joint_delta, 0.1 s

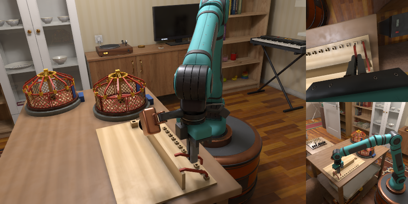R joints -10 16 92 0 71 51, 803 139 75, 0 0 -100, 66 75 0, 5. Base. Camera 1317 313 489, -80 -45 -40, -47 88 -6

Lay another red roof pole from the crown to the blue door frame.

R506476456500567492495 B500500500
